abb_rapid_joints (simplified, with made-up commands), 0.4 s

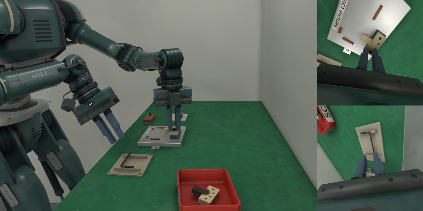R joints 32 57 -58 134 28 -83 -23, 392 -210 77, 50 0 -86, -86 0 -50, 18. L joints 61 -4 -64 57 -130 95 163, 521 -37 54, 2 1 -100, 94 35 2, 12. Torso joints 416. Base. Camera 654 -930 336, -19 95 -23, 98 19 -4
T_ROB_R: MoveAbsJ [31.8,57.1,-58.1,134.4,28.0,-83.1,-22.6], v10, fine, tool0;
T_ROB_R: g_MoveTo 17.9;
T_ROB_L: MoveAbsJ [61.0,-3.8,-64.4,57.4,-130.1,94.6,163.0], v10, fine, tool0;
T_ROB_L: g_MoveTo 11.9;
Set_torso [416.1];
Set_base [0.0,0.0,0.0];

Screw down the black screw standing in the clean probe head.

T_ROB_L: MoveAbsJ [61.0,-3.7,-64.4,57.6,-130.0,94.5,163.0], v10, fine, tool0;
T_ROB_L: g_MoveTo 0.0;
